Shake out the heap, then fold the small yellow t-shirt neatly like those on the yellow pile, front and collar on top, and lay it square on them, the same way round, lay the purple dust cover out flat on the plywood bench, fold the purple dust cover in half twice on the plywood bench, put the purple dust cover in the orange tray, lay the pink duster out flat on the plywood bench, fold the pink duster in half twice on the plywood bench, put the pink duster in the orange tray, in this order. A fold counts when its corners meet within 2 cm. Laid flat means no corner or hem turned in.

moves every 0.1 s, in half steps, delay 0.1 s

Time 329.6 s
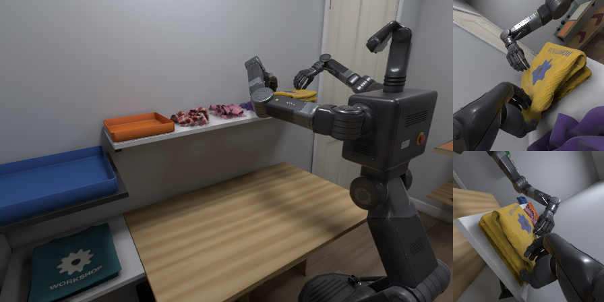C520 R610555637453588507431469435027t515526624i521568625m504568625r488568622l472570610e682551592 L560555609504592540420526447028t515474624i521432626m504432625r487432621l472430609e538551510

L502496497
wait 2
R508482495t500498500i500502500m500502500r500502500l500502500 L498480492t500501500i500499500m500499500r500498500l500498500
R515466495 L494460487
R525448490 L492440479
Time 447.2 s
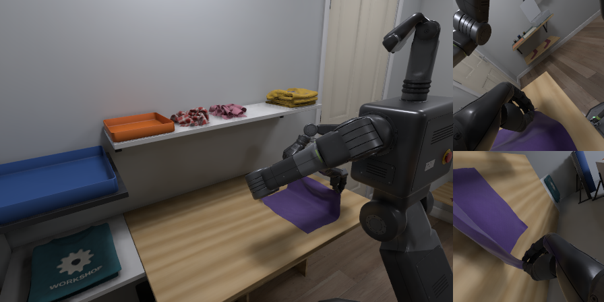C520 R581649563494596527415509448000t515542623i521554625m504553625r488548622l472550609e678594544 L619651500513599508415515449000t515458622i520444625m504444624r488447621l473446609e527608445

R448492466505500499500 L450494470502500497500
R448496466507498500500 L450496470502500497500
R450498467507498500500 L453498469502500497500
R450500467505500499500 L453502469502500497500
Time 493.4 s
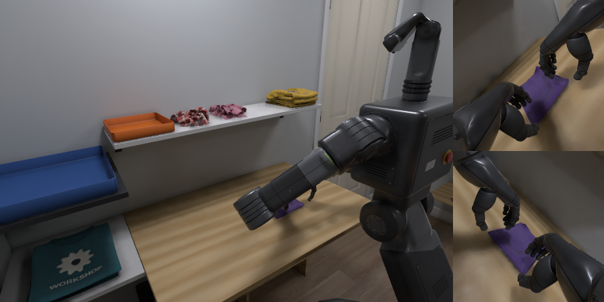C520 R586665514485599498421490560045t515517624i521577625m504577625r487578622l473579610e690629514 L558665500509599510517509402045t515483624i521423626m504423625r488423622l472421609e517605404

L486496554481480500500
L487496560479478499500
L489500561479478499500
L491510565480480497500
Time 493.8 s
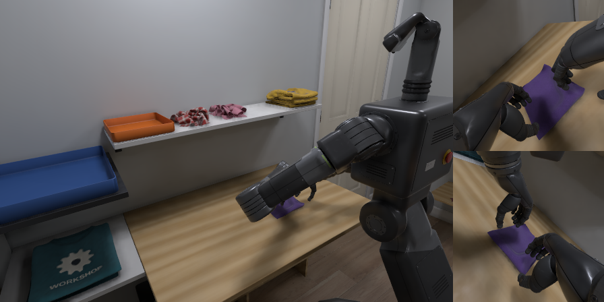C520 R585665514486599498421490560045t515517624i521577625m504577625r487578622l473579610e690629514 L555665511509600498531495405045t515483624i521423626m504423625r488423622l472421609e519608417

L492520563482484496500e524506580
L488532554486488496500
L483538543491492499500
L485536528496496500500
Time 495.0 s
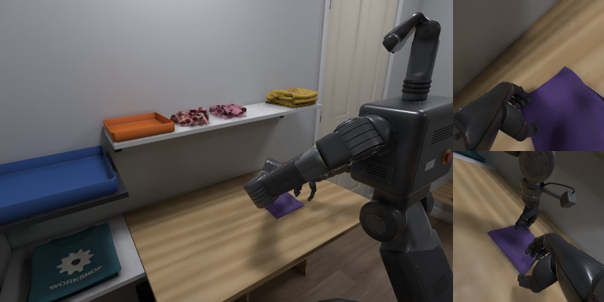C520 R586665514485599498421490560045t515517624i521577625m504577625r487578622l473579610e690628514 L545675529512598486541482411045t515483624i521423626m504423625r488423622l472421609e526611438

L485498509
L489498507
hold
hold
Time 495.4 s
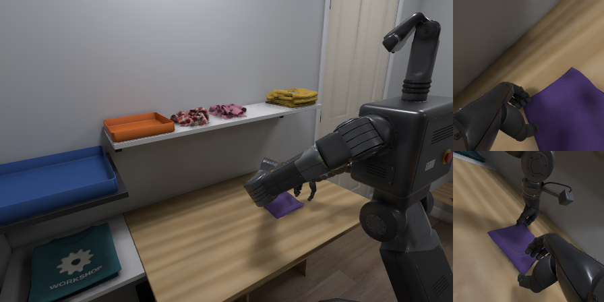C520 R586665514485599498421490560045t515517624i521577625m504577625r487578622l473579610e690628514 L542676530512598486541482411045t515483624i521423626m504423625r488423622l472421609e526610440

hold
L505500499
L504502500
L501502498
L495500497
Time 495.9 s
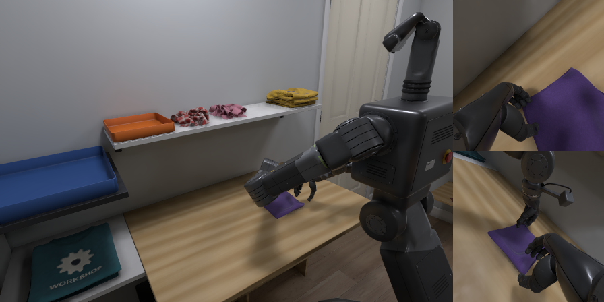C520 R586665514485599498421490560045t515517624i521577625m504577625r487578622l473579610e690628514 L543676531512598486541482411045t515483624i521423626m504423625r488423622l472421609e526610440

L491500495
L490500496
L495498497
hold
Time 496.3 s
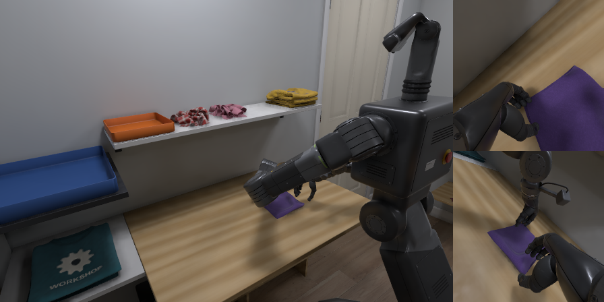C520 R585665514485599498421490560045t515517624i521577625m504577625r487578622l473579610e690628514 L541677530512598486541482411045t515483624i521423626m504423625r488423622l472421609e526610439

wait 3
L501500498
hold
L501502498
hold
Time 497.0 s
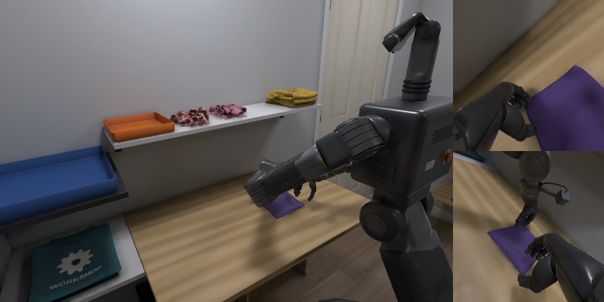C520 R586665514485599498421490560045t515517624i521577625m504577625r487578622l473579610e690628514 L541677530512598486541482411045t515483624i521423626m504423625r488423622l472421609e526610439

L503502499
hold
L501502498
L501502498
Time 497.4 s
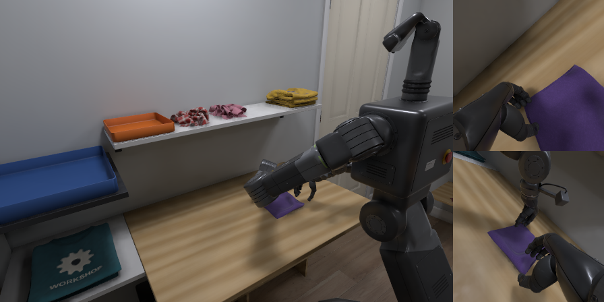C520 R586665514485599498421490560045t515517624i521577625m504577625r487578622l473579610e690628514 L541677530512598486541482411045t515483624i521423626m504423625r488423622l472421609e526610439

hold
Lm501500500
hold
hold
Li500501500
Lm500499500
hold
hold
Li500499500
hold
hold
Lm499499501
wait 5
Lm500499500
hold
hold
Lm501499500
hold
hold
L501480498m500499501
L503462495500500500500
L510448483508506502500
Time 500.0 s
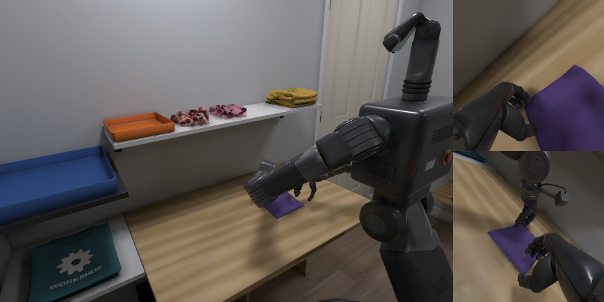C520 R586665514485599498421490560045t515517624i521577625m504577625r487578622l473579610e690629514 L541676530512598486541482411045t515483624i521423625m504423625r488423622l472421609e526610439

L522450464517512503500m500501499
L535456439521516504500
L545468422521516504500
L548480417520518503500
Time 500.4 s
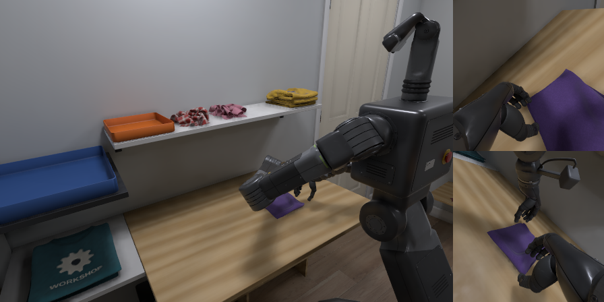C520 R585665514485599498421490560045t515517624i521577625m504577625r487578622l473579610e690628514 L545667524510599495535492407045t515483624i521423625m504423625r488423622l472421609e521609429

L546492420516518500500e484492418
L544500424514518499500e489490423
L541502429513518501500e493490428
L532502440509514501500
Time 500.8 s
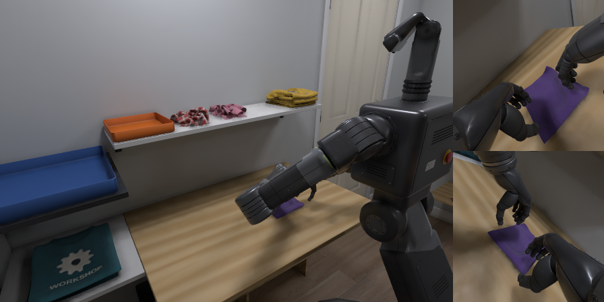C520 R586665514485599498421490560045t515517624i521577625m504577625r487578622l473579610e690628514 L554665508508599507524505403045t515483624i521423625m504423625r488423622l472421609e518608412

L523502458507510500500
L512500480
L506500494
hold
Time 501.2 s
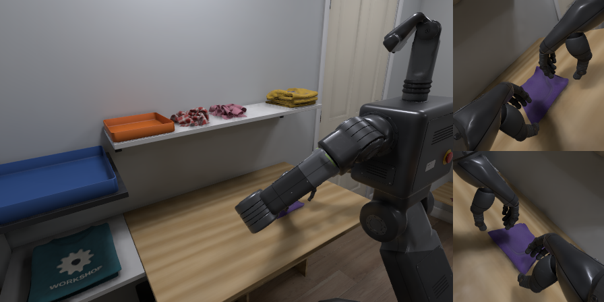C520 R586665514485599498421490560045t515517624i521577625m504577625r487578622l473579610e690629514 L559665499508599512516511402045t515483624i521423625m504423625r488423622l472421609e518606402

hold
hold
hold
R498496511503492502500 L492496509497508501500
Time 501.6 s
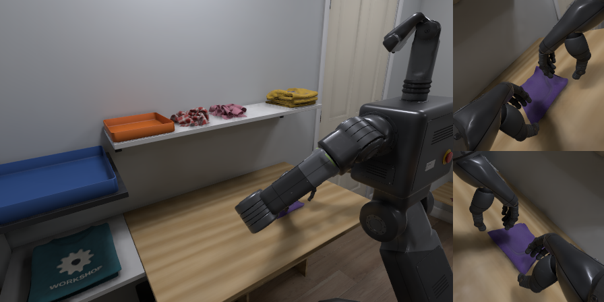C520 R586665514485599498421490560045t515517624i521577625m504577625r487578622l473579610e690629514 L559665499509599512516510402045t515483624i521423625m504423625r488423622l472421609e518607402

R494494522505482503500 L483496520495518501500
R490492536509474505500 L474494531492528502500
R486492543510468506500 L472494539490534501500
R485494547510464506500 L467492543489536503500
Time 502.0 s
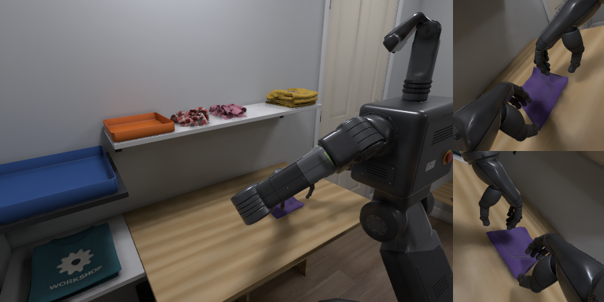C520 R584664519483599501414485548045t515517624i521577625m504577625r487578622l473579610e691625518 L555665503509599506502506400045t515483624i521423625m504423625r488423622l472421609e515603407

R482494548510464506500 L470494542489536503500
R481494547511464509500 L472494542490538501500
R479494546511464509500 L473496540490538501500
R477498549511464509500 L474496543491538504500
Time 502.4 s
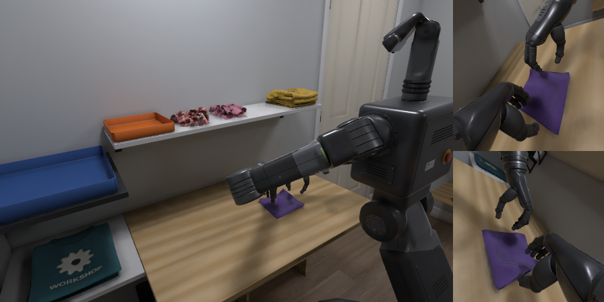C520 R579663529478598503405478523045t515517624i521577625m504577625r487578622l473579610e691617527 L548664511508600496476498403045t515483624i521423625m504423625r488423622l472421609e511595418

R474500550508466510500 L478498540492536505500e505484564
R475500545505472510500 L483498536492530505500e508488556
R479498539505476508500 L485498528495524504500e510494546
R482500529505478508500e460428543 L488500523495520504500
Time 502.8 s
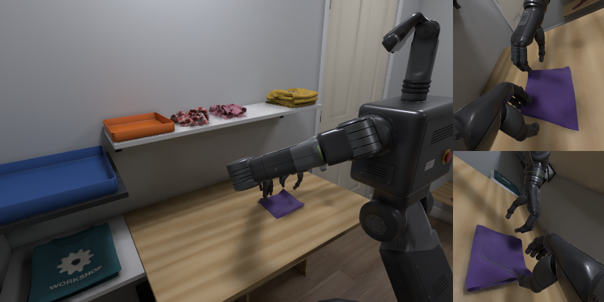C520 R574663539471596503404471500045t515517624i521577625m504577625r487578622l473579610e687605537 L543664519503599489454492411045t515483624i521423625m504423625r488423622l472421609e512591431

R485498533506482506500e455428538 L488498520496518502500
R488502528504486505500e464458520 L491500518496516502500
R488500523504488505500e481498500 L493500515498514503500
R490500517504486505500e494536482 L494500513498514503500
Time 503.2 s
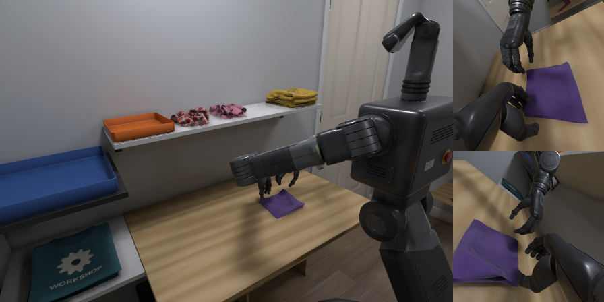C520 R570664545468595503406468487045t515517624i521577625m504577625r487578622l473579610e679593544 L541665524500599486443488418045t515483624i521423625m504423625r488423622l472421609e514591438

R491500515504486505500e496548476 L494500513496514502500
R491502515502486504500 L494500513496514502500
R490506517505480508500 L494504513495520504500
R491514515506474509500 L495512511495526504500
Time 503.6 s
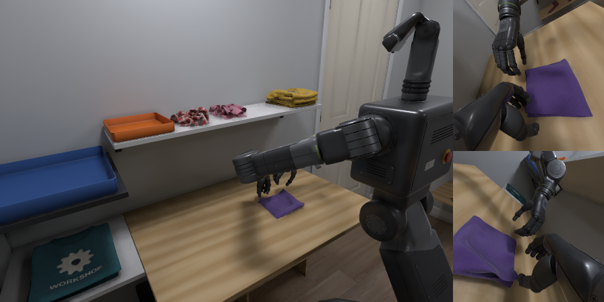C520 R567664549464593501409466477045t515517624i521577625m504577625r487578622l473579610e678600540 L539665526497599484436485425045t515483624i521423625m504423625r488423622l472421609e516592443

R498528508505480508500 L499524506496520502500
R501532503 L502532501
R503524499 L501526498
R501508498 L501508498
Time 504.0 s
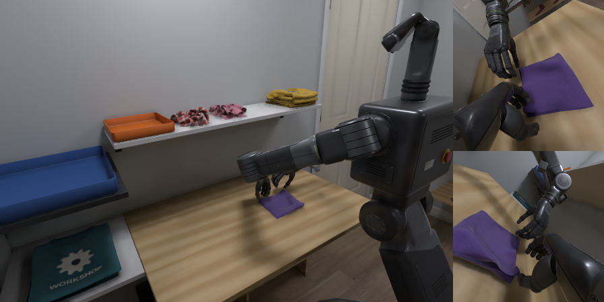C520 R567670551460592499414462467045t515517624i521577625m504577625r487578622l473579610e673609535 L539671528494598482428483433045t515483624i521423625m504423625r488423622l472421609e521594449

hold
hold
hold
R505504499 L501502498
R510510499 L499506497
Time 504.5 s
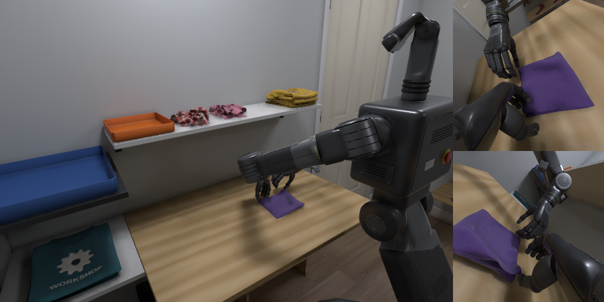C520 R566671551460592500414462467045t515517624i521577625m504577625r487578622l473579610e673610534 L538671528494598482428483433045t515483624i521423625m504423625r488423622l472421609e521595449

R509516496 L499508497
R505516496 L498506499
R499510495 L498508499
R496504495 L498508499
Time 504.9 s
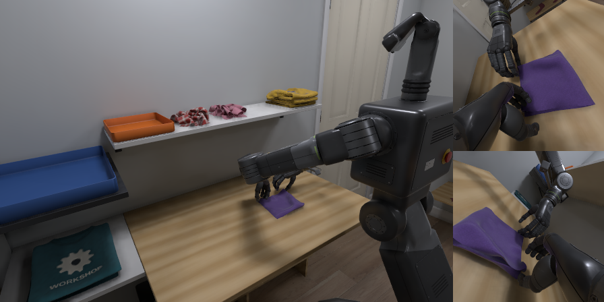C520 R568674551460592500414463467045t515517624i521577625m504577625r487578622l473579610e673611533 L538673528494598482428483433045t515483624i521423625m504423625r488423622l472421609e522596450

R493500493 L498508499
R493500493 L498506499
R496504495 L499506497
R501506498 L501504498
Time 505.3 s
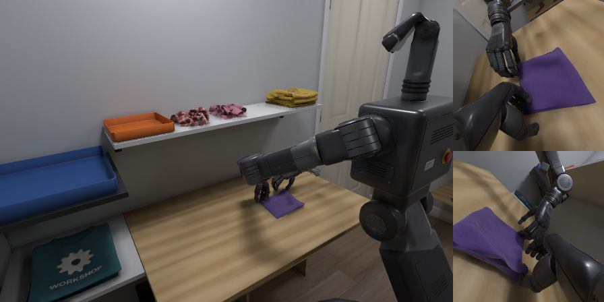C520 R566675550460592500414462467045t515517624i521577625m504577625r487578622l473579610e671612532 L537675528494598482428483433045t515483624i521423625m504423625r488423622l472421609e523597450

R503504499
R501500498
hold
hold
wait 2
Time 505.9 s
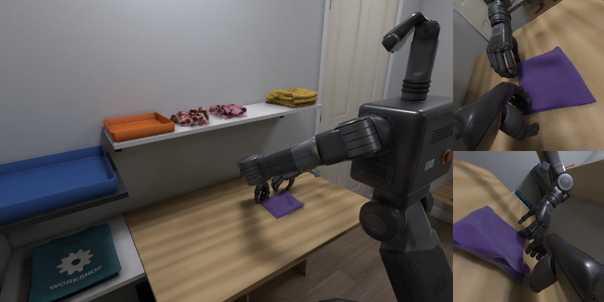C520 R566676550460592500414462467045t515517624i521577625m504577625r487578622l473579610e671613531 L537676528494598482428483433045t515483624i521423625m504423625r488423622l472421609e523597450

R501500498 L503500499
hold
R501502498 L501502498
hold
L501502498
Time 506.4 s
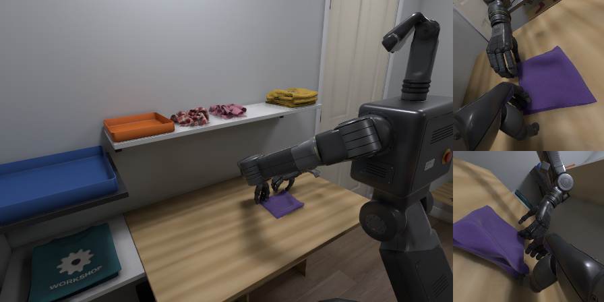C520 R566677550460592500414462467045t515517624i521577625m504577625r487578622l473579610e670613531 L537677528493598482428483433045t515483624i521423625m504423625r488423622l472421609e523597450

R503500499
L503500499
L501500498
R501500498t500499501 L501502498
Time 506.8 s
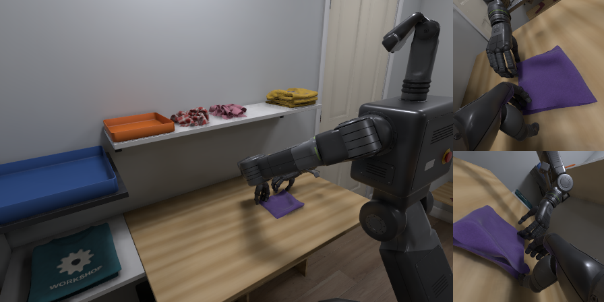C520 R566677550460592500414463467044t515518624i521577625m504577625r487578622l473579610e670613531 L537677528494598482428483433045t515483624i521423625m504423625r488423622l472421609e523598451

Lm499500501
Rt500498501
hold
R501502498 Li500501500m500499501
Rt500497500
L499500497499500502500m500498501
L498500496
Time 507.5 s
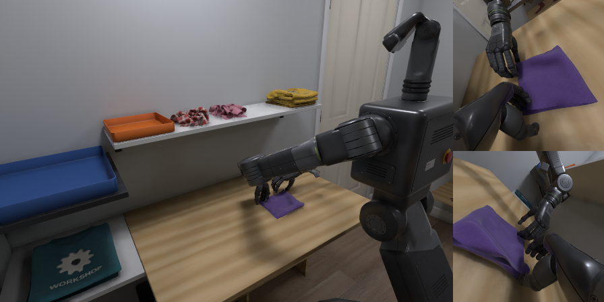C520 R566677550460592500413463467044t515518625i521577625m504577625r487578622l473579610e670613531 L537677528494598482428483433044t515483624i521423625m504424625r488423622l472421609e524598451

L496500495
Rt500496500 L494500494m500498500
L493500493
L491500495
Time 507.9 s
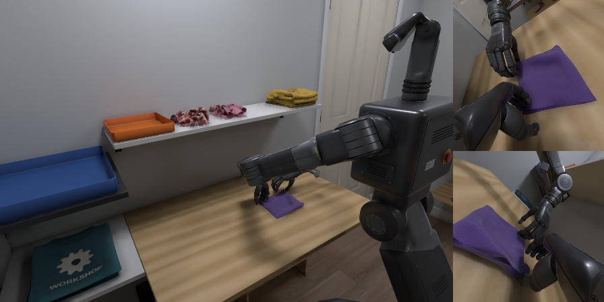C520 R566677550460592500413463467044t515518624i521577625m504577625r487578622l473579610e670613531 L537677527493598482428483433045t515483624i521424625m504422625r488423622l472421609e523598450

L493500496
L496500495m500501500
hold
Rt500496501
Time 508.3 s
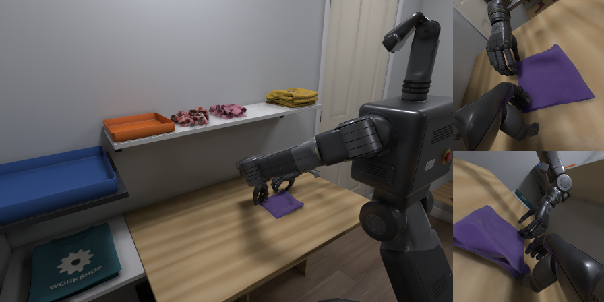C520 R566677550460592500413463467045t515517624i521577625m504577625r487578622l473579610e670613531 L535677527493598482428483433045t515483624i521424625m504422625r488423622l472421609e523598450

Lm500501500
Lm500502500
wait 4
Rt501495500 Li500499500
L498500499
L497500498m500501501
L495498497
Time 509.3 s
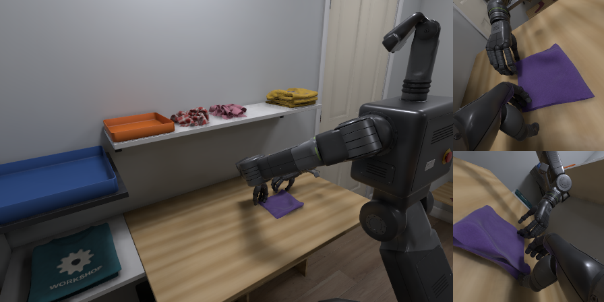C520 R566676550460592500413463467045t515517624i521577625m504577625r487578622l473579610e670613531 L535677527493598482428483433045t515483624i521423625m504423625r488423622l472421609e523598450

L496500495
L498500496
L499500497
Li500501500
Rt500495500 Lm500499500
